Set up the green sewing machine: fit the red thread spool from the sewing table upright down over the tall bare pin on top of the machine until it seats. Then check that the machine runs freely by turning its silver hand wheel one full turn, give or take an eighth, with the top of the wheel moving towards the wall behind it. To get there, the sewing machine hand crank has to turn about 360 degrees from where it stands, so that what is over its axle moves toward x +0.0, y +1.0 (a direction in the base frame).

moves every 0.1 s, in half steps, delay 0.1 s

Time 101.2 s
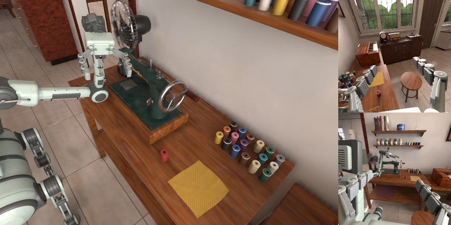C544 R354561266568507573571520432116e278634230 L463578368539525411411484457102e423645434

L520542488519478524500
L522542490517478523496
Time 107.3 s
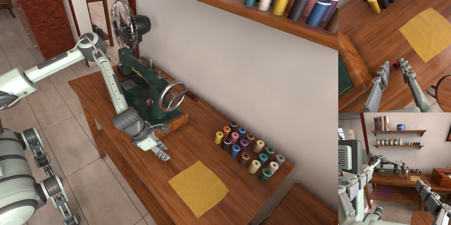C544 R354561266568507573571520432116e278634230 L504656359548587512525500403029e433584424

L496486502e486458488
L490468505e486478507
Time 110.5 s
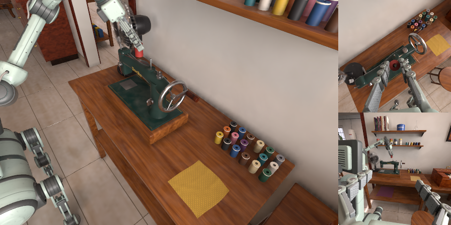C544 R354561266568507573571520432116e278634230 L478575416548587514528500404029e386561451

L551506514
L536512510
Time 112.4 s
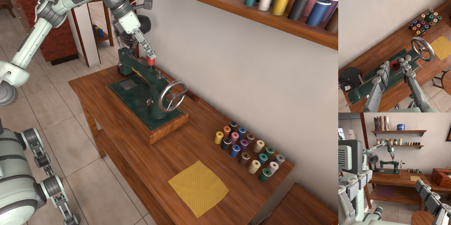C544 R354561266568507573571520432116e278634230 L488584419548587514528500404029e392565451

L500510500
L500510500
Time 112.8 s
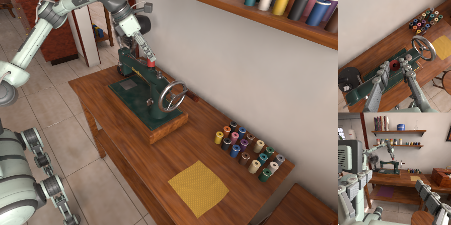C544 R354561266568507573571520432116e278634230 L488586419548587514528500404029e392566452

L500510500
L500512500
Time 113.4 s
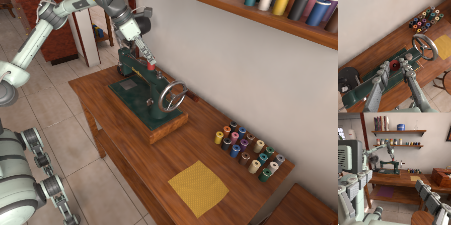C544 R354561266568507573571520432116e278634230 L488589419549586514528500404029e391567453

L502502501500500500500
hold
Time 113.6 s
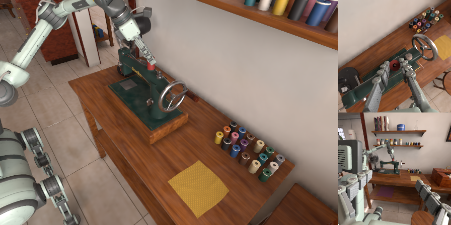C544 R354561266568507573571520432116e278634230 L488589419549586514528499404029e391567453

hold
L500502500
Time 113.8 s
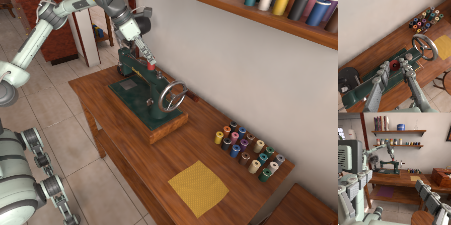C544 R354561266568507573571520432116e278634230 L488589419549586514528500404029e391567453

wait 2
L500502500500500503517
hold
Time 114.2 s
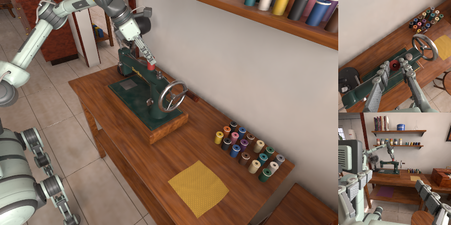C544 R354561266568507573571520432116e278634230 L488589419549586514528500404029e391567453

hold
hold
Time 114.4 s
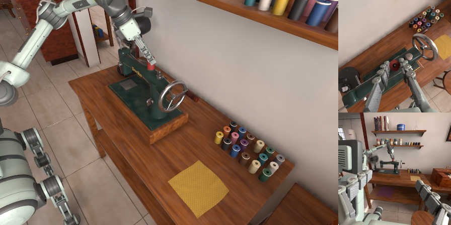C544 R354561266568507573571520432116e278634230 L488589419548587514528500404029e391567453

hold
hold
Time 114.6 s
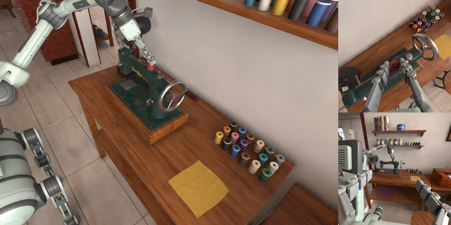C544 R354561266568507573571520432116e278634230 L488590419548587514528500404035e391567453

hold
hold
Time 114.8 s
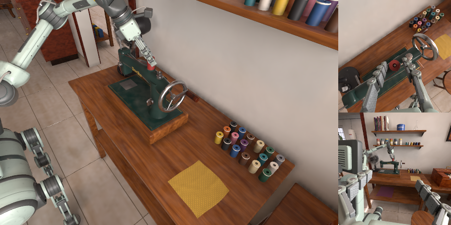C544 R354561266568507573571520432116e278634230 L488590419548587514528500404046e391567453

L491484498
L482466493
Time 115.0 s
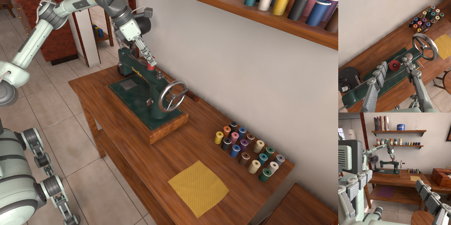C544 R354561266568507573571520432116e278634230 L488589419548587514528500404046e391567453

L483446480
L492440467503502500500
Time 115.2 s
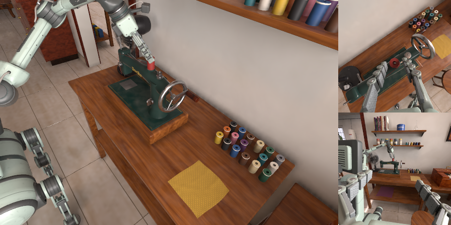C544 R354561266568507573571520432116e278634230 L485584418548587514528500404046e391566452

L516454451510510503500
L539476442519516508500
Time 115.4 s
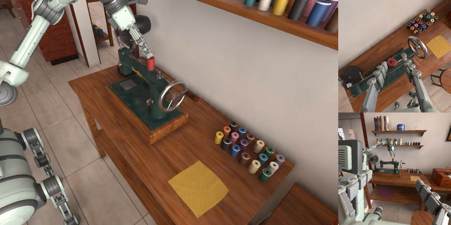C544 R354561266568507573571520432116e278634230 L485578413548587515526502403046e391562449

L548494447523520509500
L542500457525522511503
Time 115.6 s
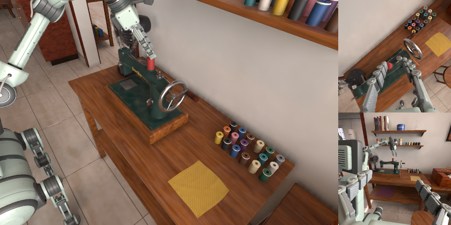C544 R354561266568507573570520432116e278634230 L490576407545587519519511403046e396556442

L537502463525522511500
L538506464525524511506
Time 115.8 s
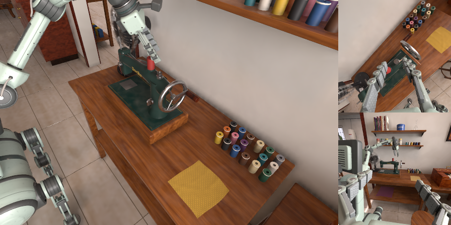C544 R354561266568507573570520432116e278634230 L494576402543587524511521403046e401553435

L539510467524524512500
L537512469525522514506
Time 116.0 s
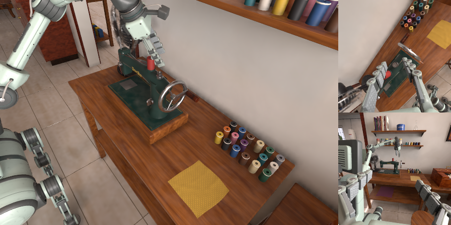C544 R354561266568507573570520432116e278634230 L498577398541587528500531405051e405550428

L536512467524522515500
L537514466522522514500
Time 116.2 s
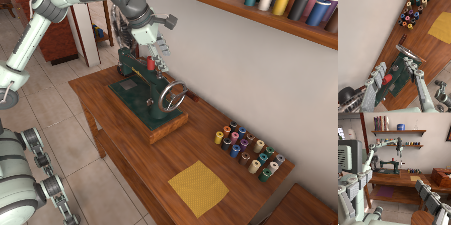C544 R354561266568507573570520432116e278634230 L502578395538586533490540409053e409549421

L539518470521522515500
L537520472523522517505
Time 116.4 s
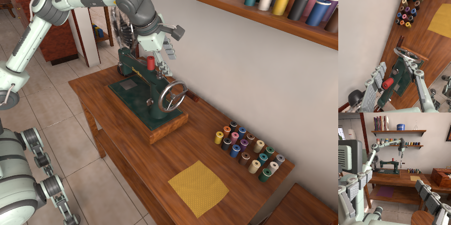C544 R354561266568507573570520432116e278634230 L507580391536585538480546414053e414548414

L536524473523522517500
L536526476521522518500
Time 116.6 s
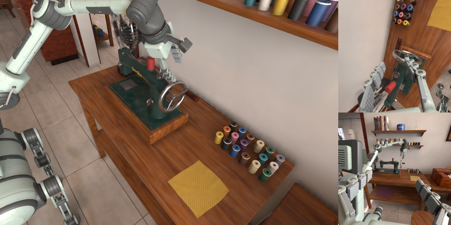C544 R354561266568507573570520432116e278634230 L511582388533584542470552420058e418549406

L535528477520522520500
L535532480520520520500
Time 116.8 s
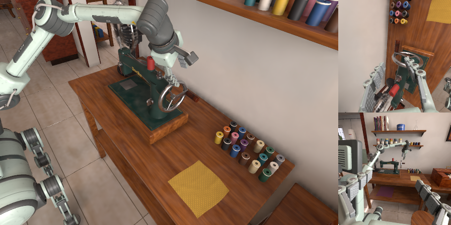C544 R354561266568507573570520432116e278634230 L515585385530583546459555427058e422550399

L536538483520520520500
L534546487518520518500
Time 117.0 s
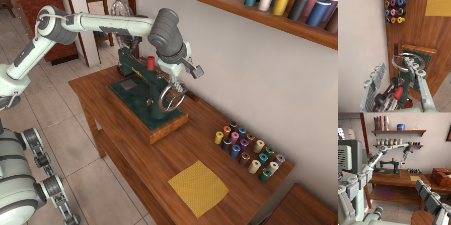C544 R354561266568507573570520432116e278634230 L519589383527582551450557435058e426553391

L534556497515516516500
L533562507511512512500
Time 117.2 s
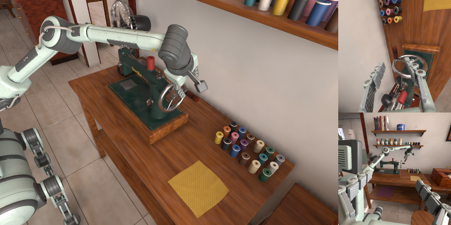C544 R354561266568507573570520432116e278634230 L522594382525580554441557443058e430557385

L525552514506508505500
L514534515
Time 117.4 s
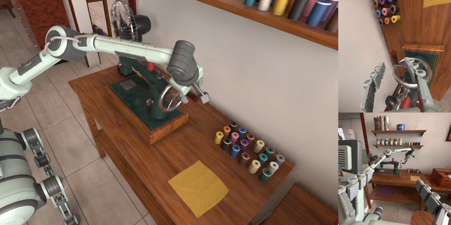C544 R354561266568507573570520432116e278634230 L526601383523579556436556447058e433562382

L503516508
L502504501
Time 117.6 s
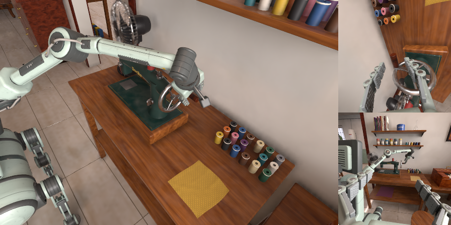C544 R354561266568507573571520432116e278634230 L527604385524579557436557448058e434563383

hold
hold
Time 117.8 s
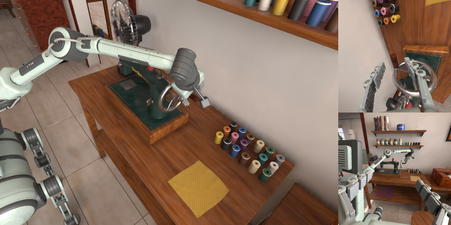C544 R354561266568507573571520432116e278634230 L527604385524579557436557448058e434563384

hold
L504514511500500500497
L509532523500500500488
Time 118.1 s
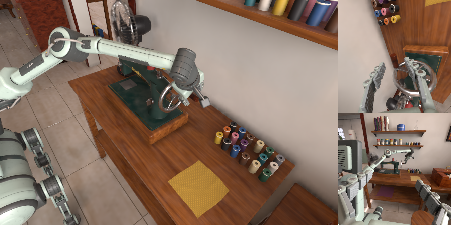C544 R354561266568507573571520432116e278634230 L527604385524579557436557448058e434563383

L514546536
L517550541500500500484
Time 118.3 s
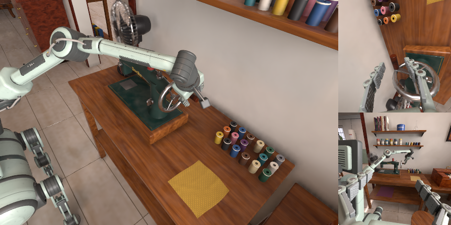C544 R354561266568507573571520432116e278634230 L528608387524579557436557448058e435564385

L514544536
L510532525
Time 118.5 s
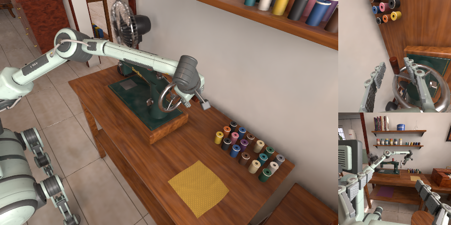C544 R354561266568507573571520432116e278634230 L530613392524579557436557448051e436566388

L504514511
L500502503
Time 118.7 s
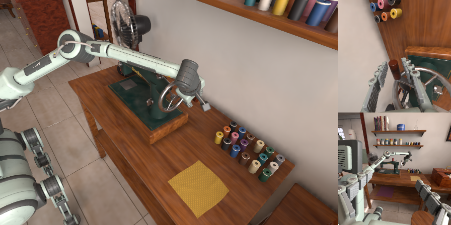C544 R354561266568507573571520432116e278634230 L531617395524579557436557448042e436568390

L500498500
L500500500500500500475
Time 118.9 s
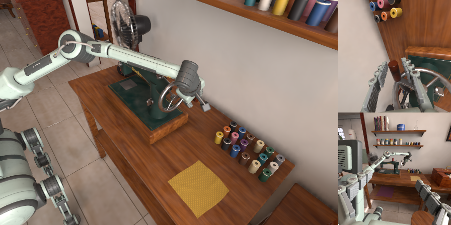C544 R354561266568507573571520432116e278634230 L531617395524579557436557448042e436568390

hold
hold
hold
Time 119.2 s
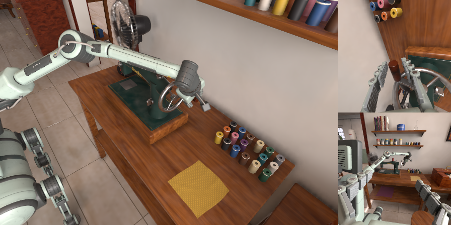C544 R354561266568507573571520432116e278634230 L531617395524579557436557448042e436568390

hold
hold
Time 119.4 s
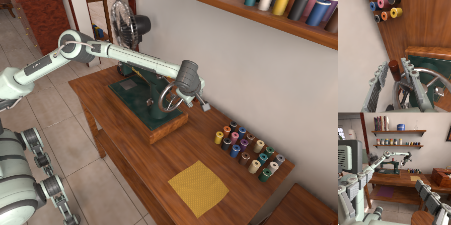C544 R354561266568507573571520432116e278634230 L531617395524579557436557448036e436568390

hold
hold
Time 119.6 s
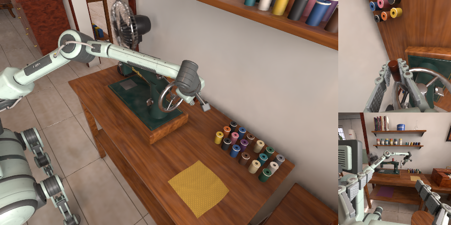C544 R354561266568507573571520432116e278634230 L531617395524579557436557448020e436568390

L500500500500500500500
L500500500500500500496
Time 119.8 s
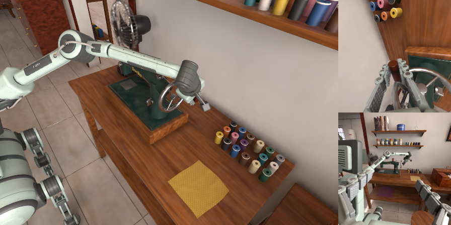C544 R354561266568507573571520432116e278634230 L531617395524579556436557448020e436568390

hold
hold
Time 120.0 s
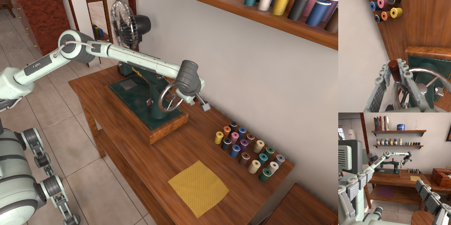C544 R354561266568507573571520432116e278634230 L531617395524579556436557448020e436568390

hold
hold
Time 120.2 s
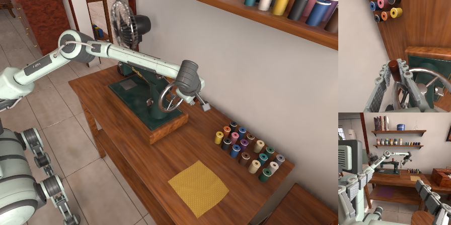C544 R354561266568507573571520432116e278634230 L531617395524579556436557448020e436568390

hold
L502508501
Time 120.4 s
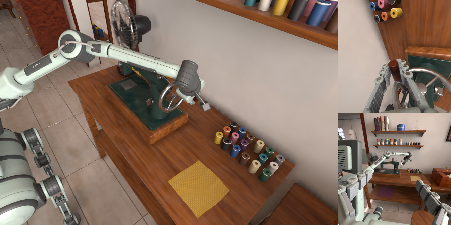C544 R354561266568507573571520432116e278634230 L531617395524579556436557448019e436568390

L502518501
L498538499
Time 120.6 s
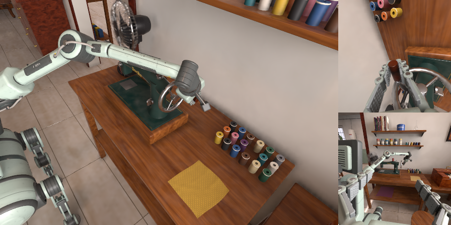C544 R354561266568507573571520432116e278634230 L531618395524579556436557448019e436568390

L492556494e503508518
L480558483
